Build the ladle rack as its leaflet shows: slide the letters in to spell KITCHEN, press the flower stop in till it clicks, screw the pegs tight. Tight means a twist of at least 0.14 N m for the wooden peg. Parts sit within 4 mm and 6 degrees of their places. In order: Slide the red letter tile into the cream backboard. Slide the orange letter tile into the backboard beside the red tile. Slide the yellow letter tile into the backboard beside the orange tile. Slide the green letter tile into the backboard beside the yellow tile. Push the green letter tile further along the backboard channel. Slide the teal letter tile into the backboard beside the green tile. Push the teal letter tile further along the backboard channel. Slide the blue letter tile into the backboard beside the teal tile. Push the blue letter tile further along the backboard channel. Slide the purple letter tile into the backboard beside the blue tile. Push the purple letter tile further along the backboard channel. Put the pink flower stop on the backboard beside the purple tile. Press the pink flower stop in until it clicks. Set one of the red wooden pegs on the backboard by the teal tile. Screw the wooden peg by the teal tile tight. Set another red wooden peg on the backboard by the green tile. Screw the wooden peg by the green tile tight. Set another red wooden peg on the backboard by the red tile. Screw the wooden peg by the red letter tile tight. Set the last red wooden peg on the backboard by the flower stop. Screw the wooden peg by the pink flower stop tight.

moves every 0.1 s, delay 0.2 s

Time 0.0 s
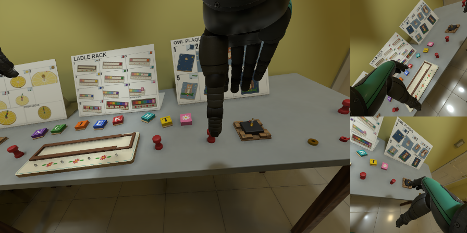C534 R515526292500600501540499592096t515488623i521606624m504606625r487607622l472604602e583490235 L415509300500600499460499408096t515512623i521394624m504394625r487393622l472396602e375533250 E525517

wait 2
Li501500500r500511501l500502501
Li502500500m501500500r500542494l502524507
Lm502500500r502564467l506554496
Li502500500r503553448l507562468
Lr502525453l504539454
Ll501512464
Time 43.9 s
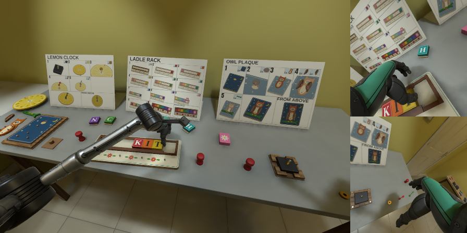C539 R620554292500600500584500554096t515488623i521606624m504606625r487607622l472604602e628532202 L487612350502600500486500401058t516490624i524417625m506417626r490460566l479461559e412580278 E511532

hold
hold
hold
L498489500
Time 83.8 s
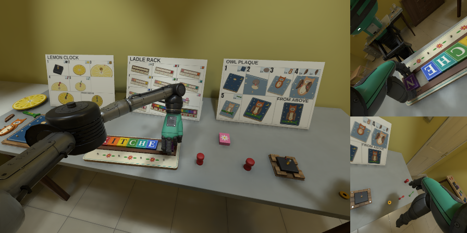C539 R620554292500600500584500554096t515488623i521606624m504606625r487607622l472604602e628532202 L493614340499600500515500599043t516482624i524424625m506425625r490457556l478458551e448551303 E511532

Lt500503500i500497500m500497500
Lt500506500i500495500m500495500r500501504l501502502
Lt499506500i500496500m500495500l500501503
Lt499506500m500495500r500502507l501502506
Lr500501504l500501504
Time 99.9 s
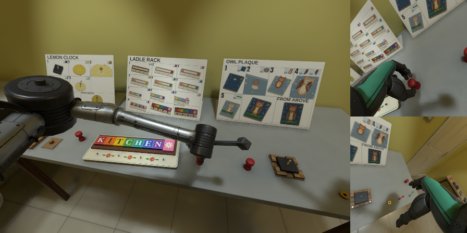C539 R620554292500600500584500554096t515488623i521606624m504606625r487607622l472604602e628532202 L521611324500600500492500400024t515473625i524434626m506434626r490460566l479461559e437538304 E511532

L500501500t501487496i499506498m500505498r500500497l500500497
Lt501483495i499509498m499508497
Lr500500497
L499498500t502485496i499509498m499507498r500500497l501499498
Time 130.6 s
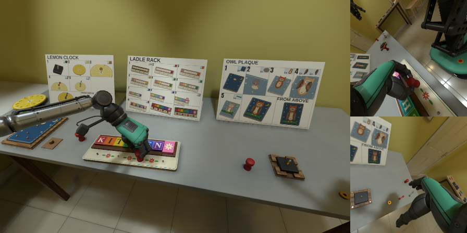C539 R620554292500600500584500554096t515488623i521606624m504606625r487607622l472604602e628532202 L466608327499600503419498559018t514469623i524435624m506438623r490458556l478459551e396545283 E511532

L499501499501485501500t499500500i501499500m500498500r500501500
L498501500501460500500t499501499i500498500m500497500
L497500500501446499500t500501499i500498500m500497500
L498500500502442499500t501503499i500496500m500496500
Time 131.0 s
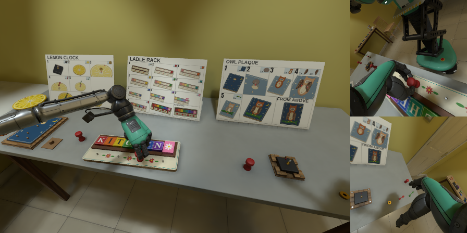C539 R620554292500600500584500554096t515488623i521606624m504606625r487607622l472604602e628532202 L466608327499600503425497566022t513471624i524433625m506436623r490458556l478459551e394545282 E511532

L499499500502444498500t501509500i500492500m500491501r500500503l500500503
L499499500502447498500t501508501i500492501m500491502r500501504l500501503
L499499500502451498500i499496501m500495502r500501507l501502506
L500499500502454498500i499501501l500501504
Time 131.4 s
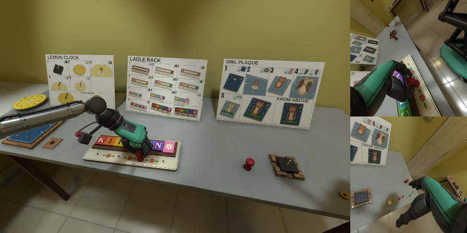C539 R620554292500600500584500554096t515488623i521606624m504606625r487607622l472604602e628532202 L465609327497600502400498494033t514477623i524427625m506429624r490458558l478459552e383542268 E511532

L500499500502457498500r500501504l500500503
L501499500502458498500i500501500r500500502l500500502
L501499500502457498500m500499500r500500502
L501498500503456498500t500499501i500503500m500502500r500500502l501501502
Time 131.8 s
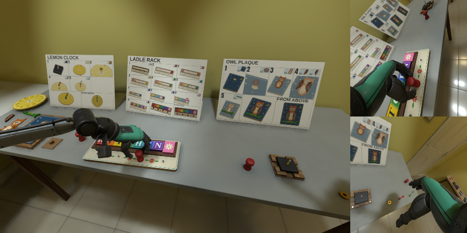C539 R620554292500600500584500554096t515488623i521606624m504606625r487607622l472604602e628532202 L465609326497600502423499436039t515480624i523426626m506426625r490460564l478460557e380541262 E511532

L501498500503452498500t500498500i500503500m500501500
L501498501503446498500t501490499i500506499m500505499r500500499l501500500
L501498501502442498500t500496500i500504500m500503500r499500500l500500501e527520538
L502498500502443498500t500493500i500506500m500508500
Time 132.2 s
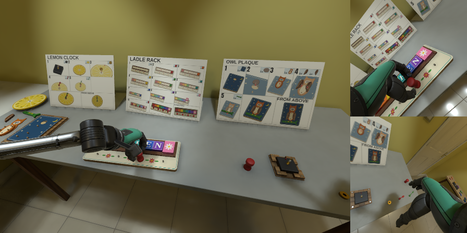C539 R620554292500600500584500554096t515488623i521606624m504606625r487607622l472604602e628532202 L465609326498600502478501403036t515479624i524428626m506427625r490460566l479461559e384545268 E511532

L502498500502460499500t500503500m500509500r500500501
L501499500501481500500i500506500m500505500
Lt501499500i500503500m500502500
Lt501487498i499505499m500502499r500500499l500500499
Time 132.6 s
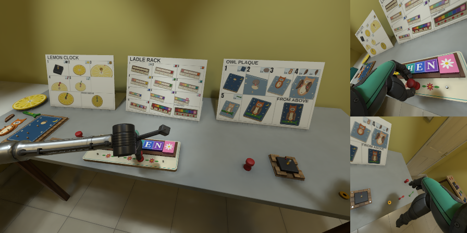C539 R620554292500600500584500554096t515488623i521606624m504606625r487607622l472604602e628532202 L465608326499600503542503409026t514476624i524435626m506436625r490460566l479461560e394552279 E511532

Lt502476494i499508497m500508496r500500497l500500497
L500500500500507501500t503469489i498513495m499512494l501500497
L500500501500528501500r500500497
L500499501499548502500t503471490i498515495m499512496r500500497l501499497
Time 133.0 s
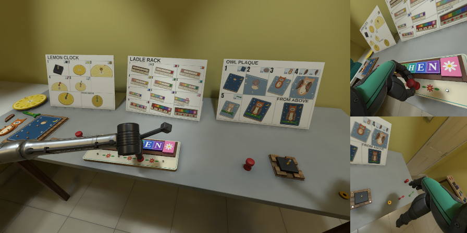C539 R620554292500600500584500554096t515488623i521606624m504606625r487607622l472604602e628532202 L465608326498600503543503410020t515473624i524437625m506439624r490460564l478461558e393552279 E511532

L499499500499558502500t503472490i498516494m500511496
L499500499499558502500r500500497
L499500498499552501500t502474490r500500497l500500498
L500500499499547501500t502475491i497515495m500509496l500500498
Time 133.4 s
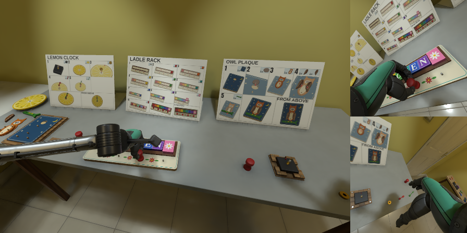C539 R620554292500600500584500554096t515488623i521606624m504606625r487607622l472604602e628532202 L465608327497600502479502402018t515471624i524437625m505439624r490460561l479460555e383544266 E511532

L500500499499544501500t502476492i497514495r500499497l500500498
L500500499499543501500l500499498
L500500499499543501500t502477492m500508496e504499508
L500500499498545501500t502478493i498513496m500508497r499499499
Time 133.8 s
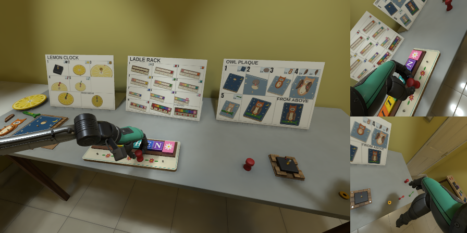C539 R620554292500600500584500554096t515488623i521606624m504606625r487607622l472604602e628532202 L465608326497600503423500436018t515472624i524437625m506439624r490459558l479460553e380541262 E511532

L501500499498547501500l500499499
L501500499498550501500r500499499
L502500498498554501500m500507497r500499499e523509533
L502500498498558502500
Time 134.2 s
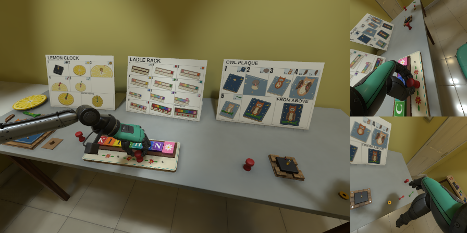C539 R620554292500600500584500554096t515488623i521606624m504606625r487607622l472604602e628532202 L466609326498600503400498494019t515472624i524437625m506440624r490458557l478458551e385544270 E511532

L502500498499559502500
L502500498499550502500t501486496i498507498m500504499e532505532
Lt500497500i500501500m500501500
L501500500500498501500t500501500i500499500m500499500
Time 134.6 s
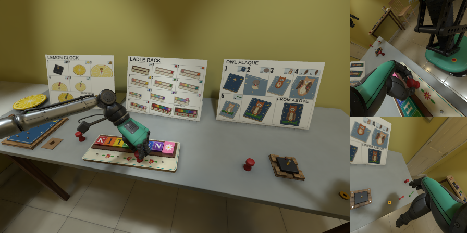C539 R620554292500600500584500554096t515488623i521606624m504606625r487607622l472604602e628532202 L466608326499600503426497568019t515473625i524438625m506440624r490458556l478458551e397547284 E511532

L500500500501469500500i500498500m500498500
L498500501502451499500t500501499i500498500m500497500
L497499501502443498500t500501499i500497500m500497500
L498499501502443498500t500506500i500493500m500491501r500501502l500501502
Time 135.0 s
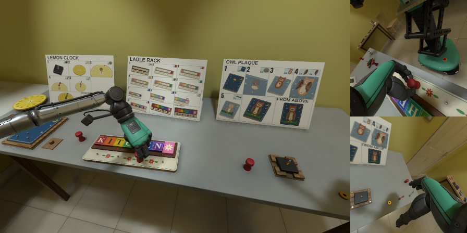C539 R620554292500600500584500554096t515488623i521606624m504606625r487607622l472604602e628532202 L466609326498600503418497557023t515476625i524436625m506439624r490458556l478458551e392546279 E511532

L499499501502446498500t500506500i500490500m500487501r500501504l500501503
L499499501502449498500i500492500m500490501r500503505l501502506
L499499501502453497500t500501500r500501506l500501504
L499499500502456497500r500500504
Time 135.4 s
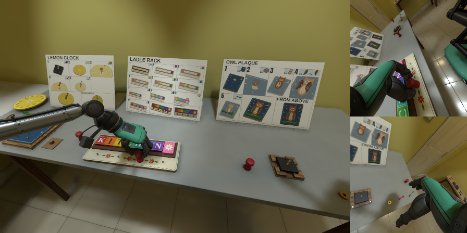C539 R620554292500600500584500554096t515488623i521606624m504606625r487607622l472604602e628532202 L466609326497600502401497483038t515480624i524428625m506428625r490459559l478459553e382542266 E511532

L500499500502458498500r500499503l500500502
L500499500502458498500r500500502
L501499501502457498500r500500502
L501499501502454498500t500499500i499501500m501501500r500500502l501501502
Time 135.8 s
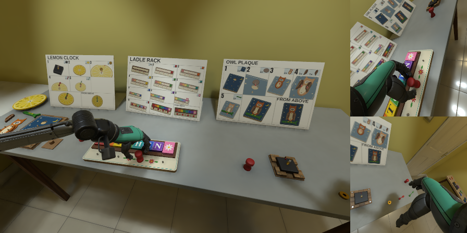C539 R620554292500600500584500554096t515488623i521606624m504606625r487607622l472604602e628532202 L465609326498600502430500429040t515481624i524425625m506425625r490459564l478460557e380542262 E511532

L501499501502448498500t501492499i499504499m500503499r500500501l501501501
L500499501502444498500t500498500i500502500m500501500l501501501e524520534
L501499501502442499500t500494500i500506500m500506500l500500501
L501498501502452500500t500502500i500510500m500511500
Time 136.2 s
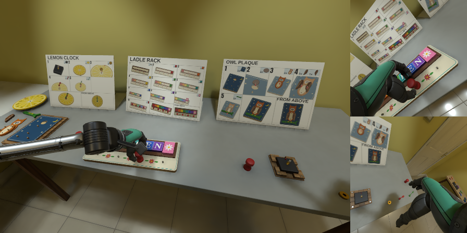C539 R620554292500600500584500554096t515488623i521606624m504606625r487607622l472604602e628532202 L465609326499600502490502400035t515477624i523428625m506427625r490460566l479461559e386548270 E511532

L501499500501473500500i500511500m500511500
Lt501491498i500501499m500500499r500500499l500500499
Lt502476494i499505498m500504497r500500497l501500497
Lt503466489i498510496m500509495
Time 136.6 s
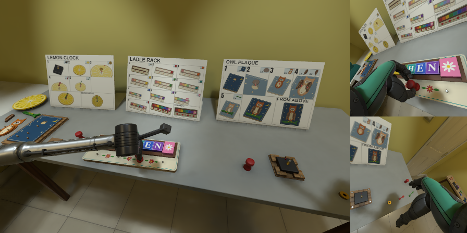C539 R620554292500600500584500554096t515488623i521606624m504606625r487607622l472604602e628532202 L465608327499600503543503410026t515478624i524437625m506437625r490460566l479461560e394553279 E511532

Lr500500497l501499497
Lt503475491i498513496m499511496r500500497l501500497
L500499501500513501500t503475491m499511496
L499500501499534502500r500500497l500500498
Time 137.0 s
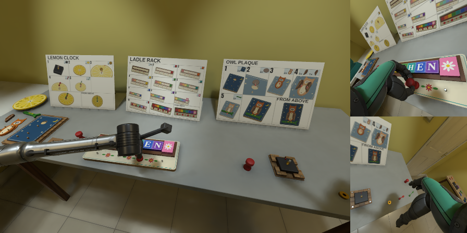C539 R620554292500600500584500554096t515488623i521606624m504606625r487607622l472604602e628532202 L465608327498600503543504410019t515470623i523436625m506436624r490460562l479460556e394553279 E511532

L498500501499549502500r500500497l500500498
L498500500499554502500
L499500500499553502500t501474490r500499498l500499498
L499500500499551502500
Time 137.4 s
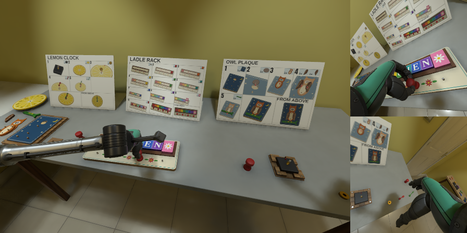C539 R620554292500600500584500554096t515488623i521606624m504606625r487607622l472604602e628532202 L465608327498600503496503400018t517470624i523437625m505437624r490460559l479461553e384546268 E511532

L499500500498548501500
L499500501499545501500t500475491r499499499l500499499
L499500501499542500500
L499500501499542501500e504499509
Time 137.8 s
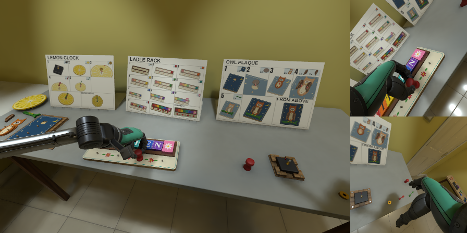C539 R620554292500600500584500554096t515488623i521606624m504606625r487607622l472604602e628532202 L465608326497600502432500426018t517470624i523436625m505437624r490459558l479460552e380542262 E511532

L500500501499544501500t499475490r500499499l500499499
L500501500499542501500
L501503500499533500500
L501504500499522500500
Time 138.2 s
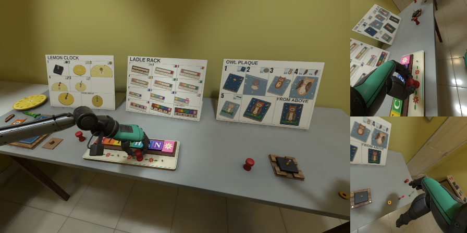C539 R620554292500600500584500554096t515488623i521606624m504606625r487607622l472604602e628532202 L465608327498600503403498478018t517470624i523437625m505437624r490458556l478458551e383543267 E511532

L501503500499511500500
Lt498474490r500499500
hold
hold
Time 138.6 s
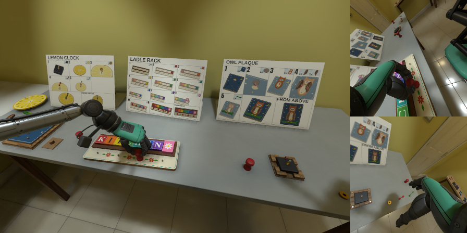C539 R620554292500600500584500554096t515488623i521606624m504606625r487607622l472604602e628532202 L465608327499600503400499504018t518470624i523437624m505437624r490458556l478458551e385544270 E511532

L501503500500511501500t497472489i498513496
L501504500499521501500t497471488i498514495m501511496
L501504500499526501500
L502504499499525501500
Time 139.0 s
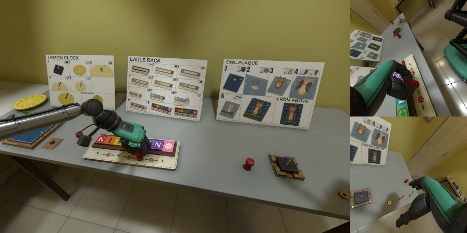C539 R620554292500600500584500554096t515488623i521606624m504606625r487607622l472604602e628532203 L465608327499600504401498513018t518470624i523437625m505437624r490457556l478458551e387545272 E511532

L501503499499517501500e510501513
L501503499499508501500t495470487
hold
hold
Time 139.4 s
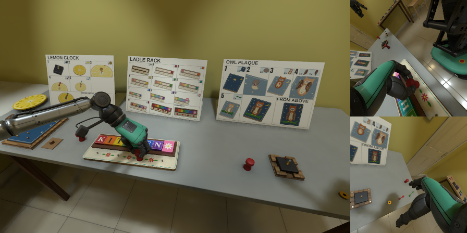C539 R620554292500600500584500554096t515488623i521606624m504606625r487607622l472604602e628532202 L465608327499600503408498539018t519470624i523437624m506438624r490457556l478458551e390546277 E511532

L501501499500493500500t493470487i499514495m500510496
L501499499500486500500t496478492i499511497m500507497
L501499499500484499500t498492498i500504499m500503499
L501499500500486499500t502500500i499500500m500501500
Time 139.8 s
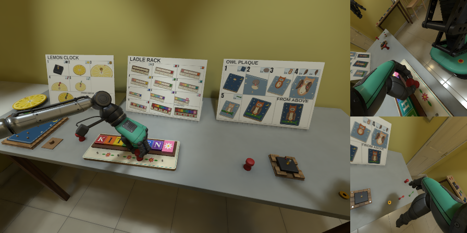C539 R620554292500600500584500554096t515488623i521606624m504606625r487607622l472604602e628532202 L465608327498600503406497533018t518470624i523437624m506437624r490457556l478458551e389545275 E511532

L501498500t502501500i499498500m500500499
L500498500501497500500t502501500i499498500m500499500
L500496500i500497500m500498500
L500494500t500505499i500494500m500494500r500500501l500500501
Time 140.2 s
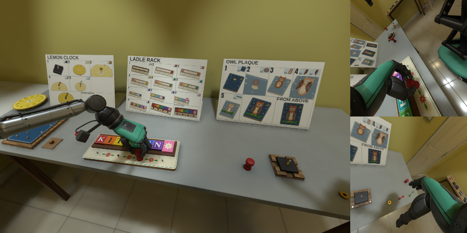C539 R620554292500600500584500554096t515488623i521606624m504606625r487607622l472604602e628532202 L465608327498600503402498518022t518473624i523436625m506436624r490457556l478458551e387545272 E511532

L500487500t498512500i500488501m500488501r500502503l500502504
L500482500t497511500i501491501r500501503l500501503
L500486499t497507500i501494500r500502506l500501504
L500495499t498502500
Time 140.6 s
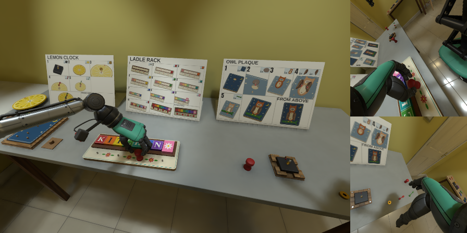C539 R620554292500600500584500554096t515488623i521606624m504606625r487607622l472604602e628532202 L465604327499600504401498517038t518480624i523427625m506427625r490458558l478459553e386543272 E511532

Lt499500500i500499500r500500504l501502504
Lr500500502
L502499500r500500502l501501503
L511495499499497500500
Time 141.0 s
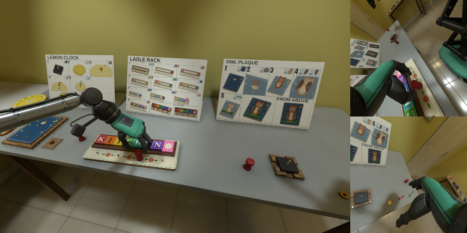C539 R620554292500600500584500554096t515488623i521606624m504606625r487607622l472604602e628532202 L465602327498600503401498517046t515484624i524423625m506423625r490459563l478461557e386543272 E511532

L523490498499493500500r500500502
L539491498500488499500r500501501l500500501
L551494498500484499500e515501519
L557497497499481499500e519501523
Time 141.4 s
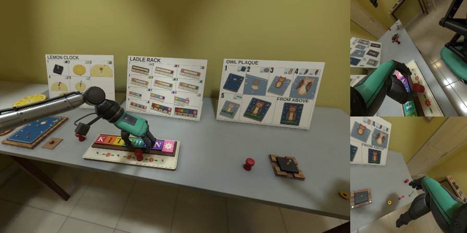C539 R620554292500600500584500554096t515488623i521606624m504606625r487607622l472604602e628532202 L471599326498600502401498511046t515484624i524423625m506423625r490459566l479461559e388544275 E511532

L558497496499480499500
L559498496500480499500
L559497496500481499500
L559497496500481499500
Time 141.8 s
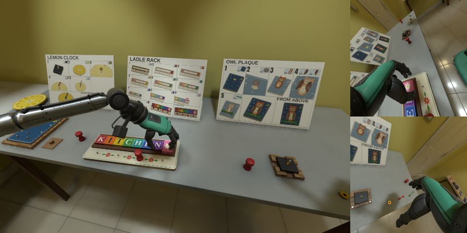C539 R620554292500600500584500554096t515488623i521606624m504606625r487607622l472604602e628532202 L494598325498600500401498484046t515484624i524423625m506423625r490460566l479461560e398545285 E511532

L558497496500480499500e542503527
L558498496500480499500e547502526
L558498496500480499500e552503523
L558498496500480499500e557504519
